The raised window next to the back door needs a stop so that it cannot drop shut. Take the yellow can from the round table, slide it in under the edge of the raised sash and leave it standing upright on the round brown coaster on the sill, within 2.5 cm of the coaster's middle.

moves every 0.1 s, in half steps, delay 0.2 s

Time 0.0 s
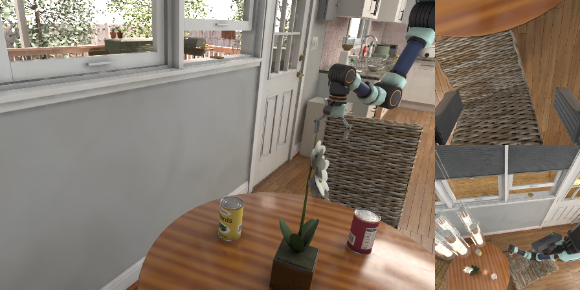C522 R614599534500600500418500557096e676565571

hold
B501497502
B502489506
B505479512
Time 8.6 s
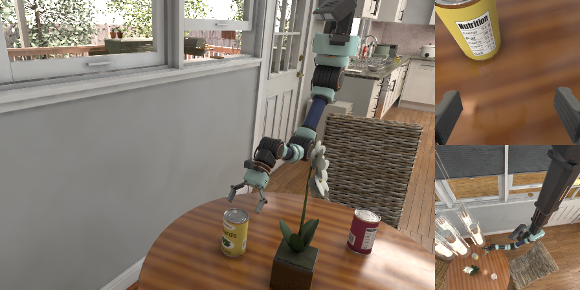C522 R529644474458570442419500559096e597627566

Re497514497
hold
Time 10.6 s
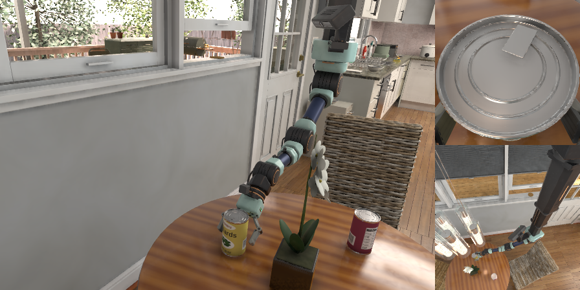C522 R522650443456559432416500554096e588609547

R500500500500500500461
hold
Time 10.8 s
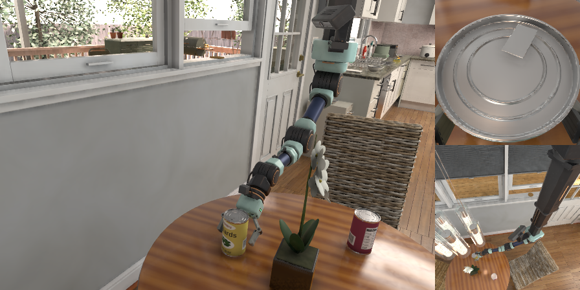C522 R522651443456559432416500554096e588608546

hold
hold
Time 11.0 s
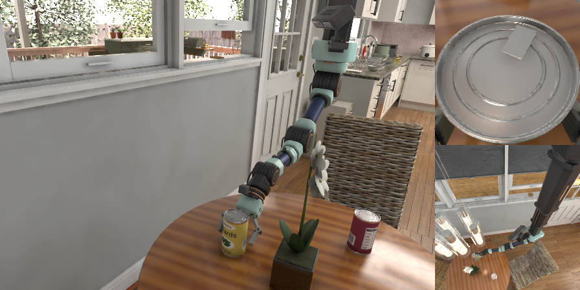C522 R522651443456559432416500554090e588608546

hold
hold
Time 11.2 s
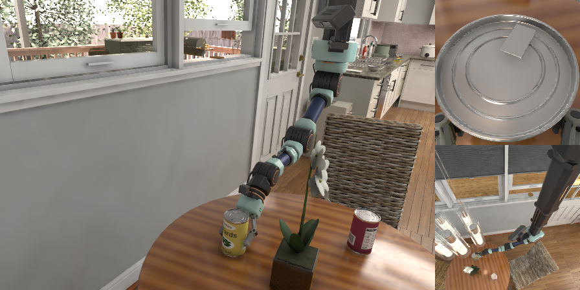C522 R522651443456559432416500554071e588608546

hold
hold
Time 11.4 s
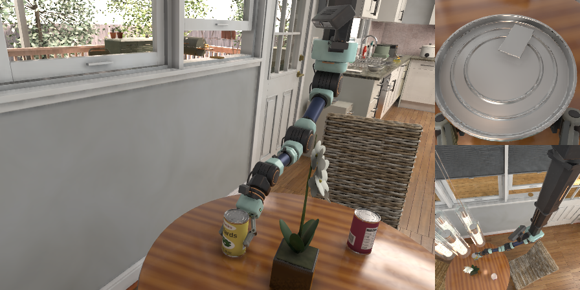C522 R522651443456559432416500554071e588608546

hold
R500498500
R500492500e500492500
R500476500e500476500
R500456498e500462500
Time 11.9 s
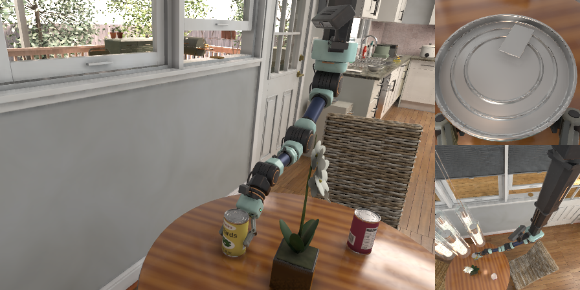C522 R522651443456559432416500554071e588608546

R497442497e500458500
R500442498e500464502
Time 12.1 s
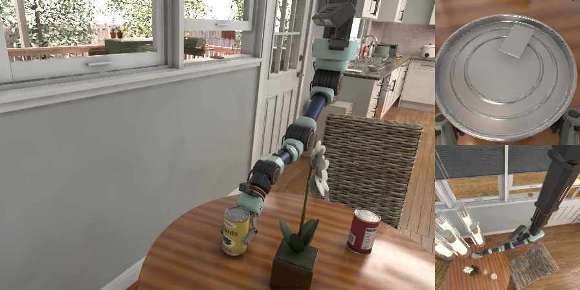C522 R522648443456559432416500554071e588606546

R500452500e500464502
R500458500e500462502
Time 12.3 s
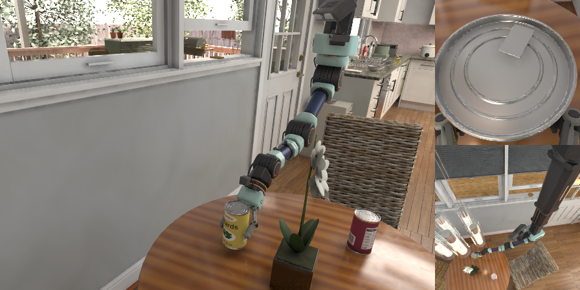C522 R522642443456559432416500554071e588602546

R500460500e500460502
R500454498e500458500
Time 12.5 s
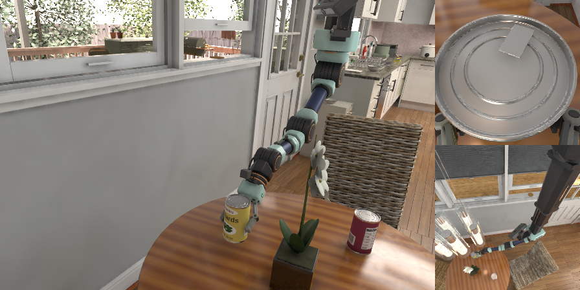C522 R522637443456559432416500554071e588598547

R500456498e500458500
R500460498e500460500
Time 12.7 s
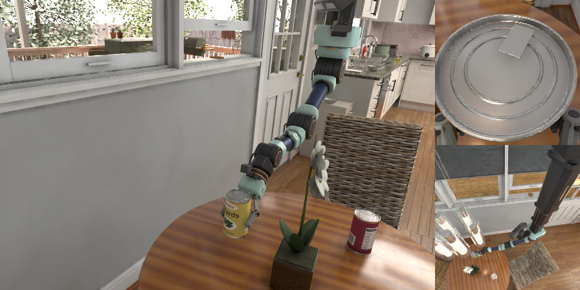C522 R522633443456559432416500554071e588594547

R500470500e500460500
R500482500e500472500
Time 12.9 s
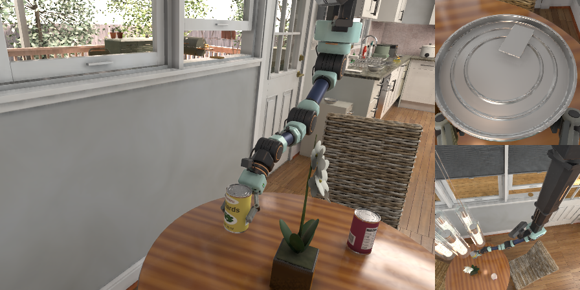C522 R522628443456559432416500554071e588589546

hold
hold
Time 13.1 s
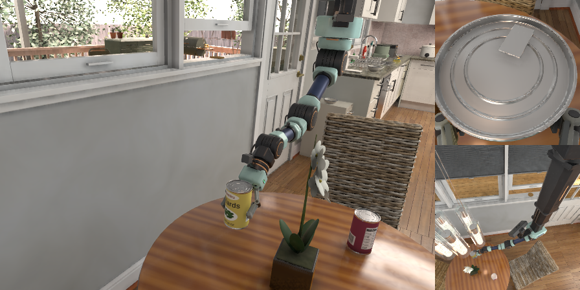C522 R522626443456559432416500554071e588585546

hold
R498496499
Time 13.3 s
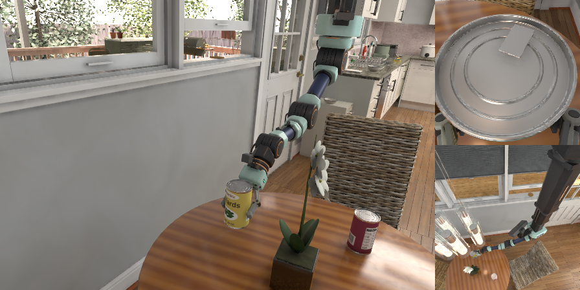C522 R522626443456559432416500554071e588583546

R498496500
R496482507
R490468517498502500500
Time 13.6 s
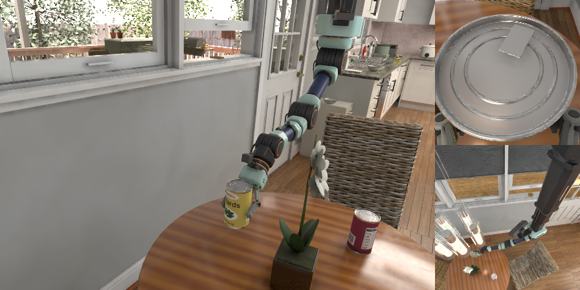C522 R522626443456559432416500554071e588583546

R479454534498506500500
R469444551500508500500
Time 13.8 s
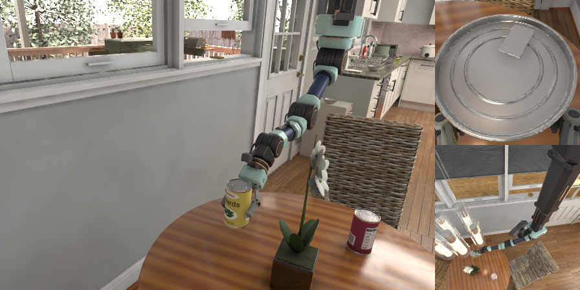C522 R522625443456559432416500554071e588584547

R459436571500510500500
R451428586500512500500
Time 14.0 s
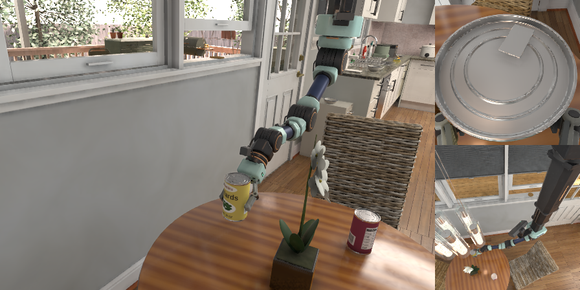C522 R520620447455558432417500556071e588588549

R447426597500514502500
R447428597499514502500
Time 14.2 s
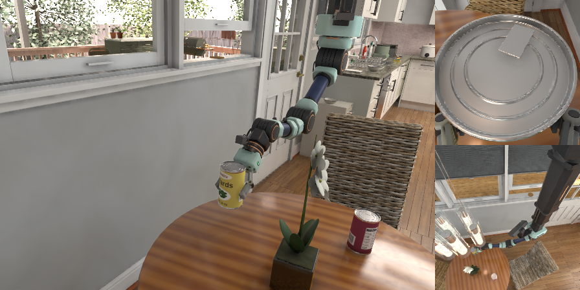C522 R516614454453559434419500558071e588591553

R448432601498514500500
R449432607500516500500
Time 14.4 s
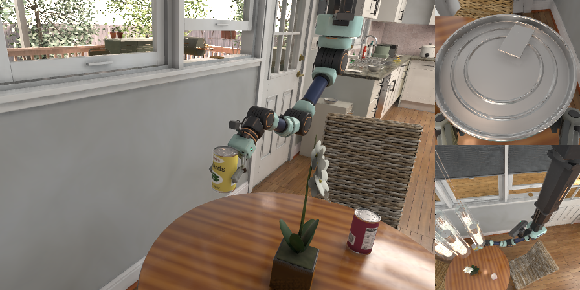C522 R510606464450558436422500562071e586594557

R451436606500516500500
R455438605500516502500
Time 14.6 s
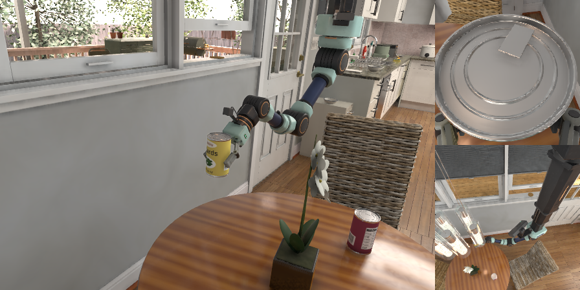C522 R505599474446558438425501566071e584596561

R456438609499516502500
R457440611499518502500
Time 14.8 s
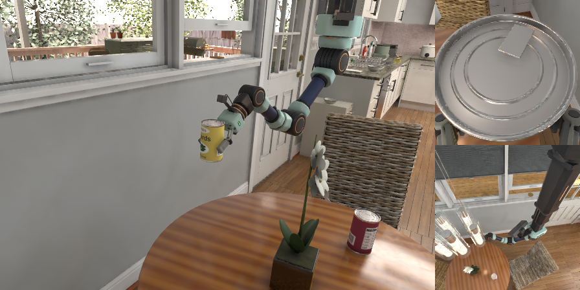C522 R500592485443558441428501570071e581597565

R461444612500518502500
R463444614500518502500
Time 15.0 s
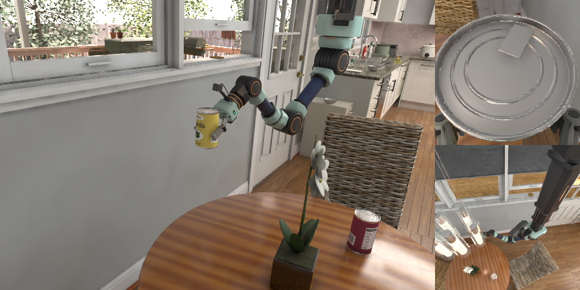C522 R495586497439557444432500574071e578597569

R466444615498518500500
R469444618499518502500
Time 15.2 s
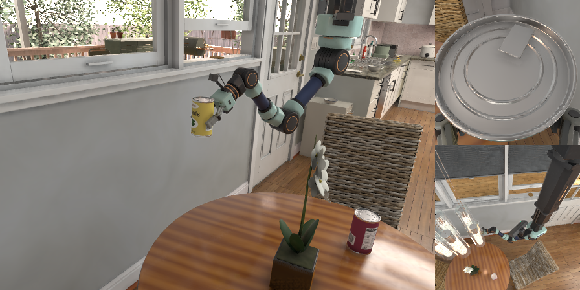C522 R491580509436556448437500578071e576597572

R471446618499518502500
R473448620499520502500
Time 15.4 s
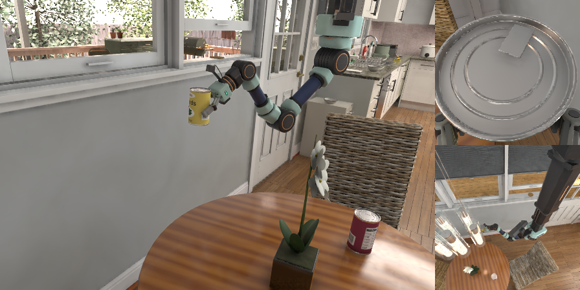C522 R487574521432556452442501582071e572596576

R476448623499520502500
R482450623499520502500
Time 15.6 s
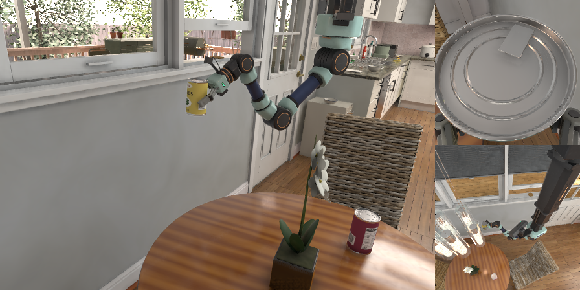C522 R484569533429555455447501585071e569596580

R485452627499520502500
R486454625501520504500
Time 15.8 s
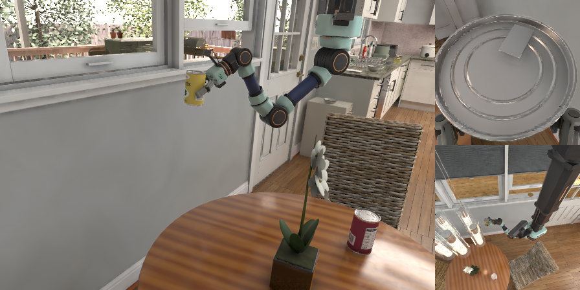C522 R482564545426554460453501588071e566595585

R489456626501522504500
R494458629499522502500
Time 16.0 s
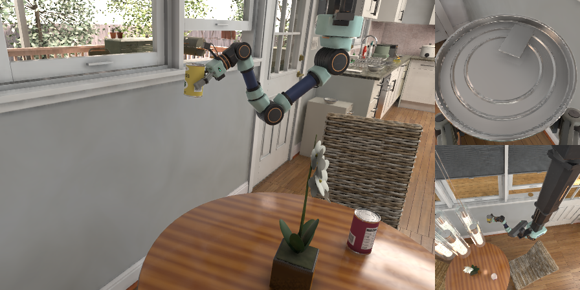C522 R480559558423553465459501591071e563593590

R498460628499522502500
R502462629499522504500
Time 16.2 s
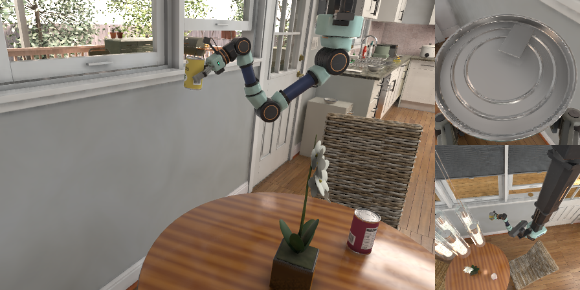C522 R479554571420552471466500594071e560592596

R504464631501524504500
R509466632500524502500
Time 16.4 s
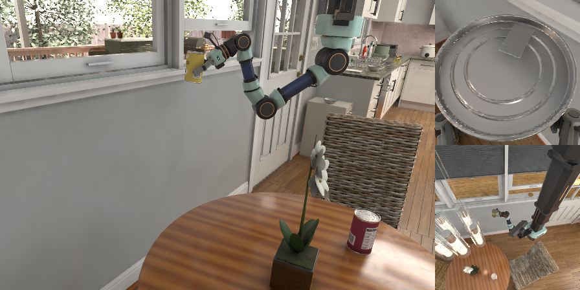C522 R479550584417551476473501596071e558590602

R512468629500522502500
R516470630500522502500
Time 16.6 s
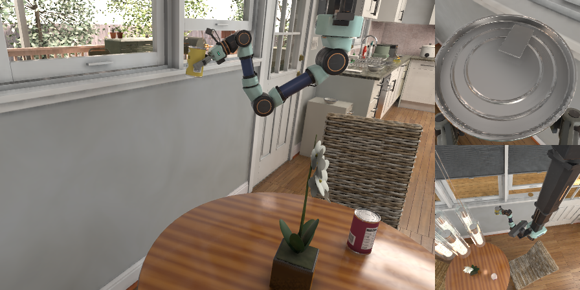C522 R479547598415550483481501598071e557589609

R520474629500524502500
R524476628500524502500
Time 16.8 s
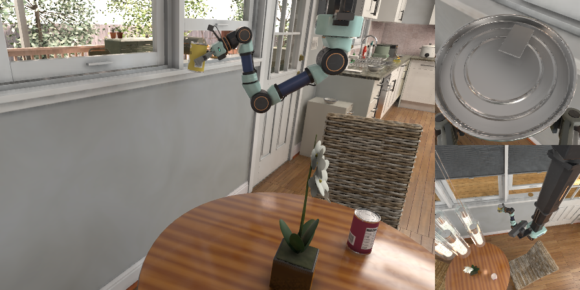C522 R480544612414549490489501599071e556587616

R528478627500522500500
R532482628500524500500
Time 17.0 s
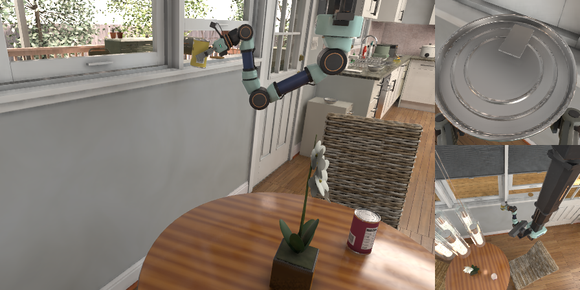C522 R482541625413549497497501600071e556585623

R536486627500524498500
R540488624500524498500
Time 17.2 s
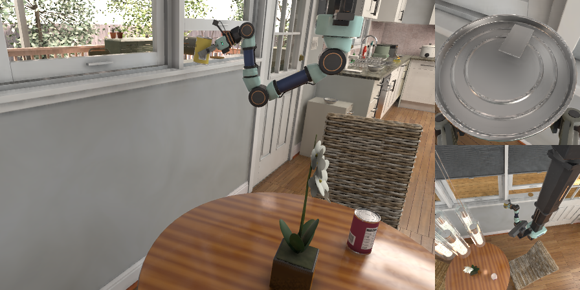C522 R485539639413548504505501600071e556584631

R544488625499524496500
R548494622499524496500
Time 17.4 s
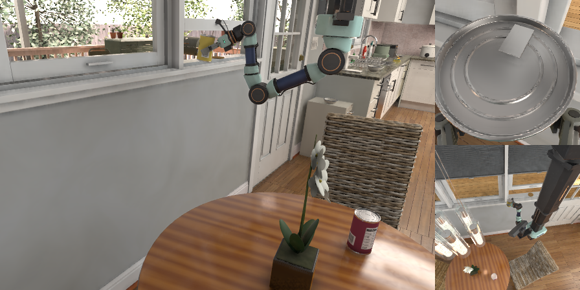C522 R488538652414549511513501599071e558583638

R551496619499522494500
R553498619499522494500
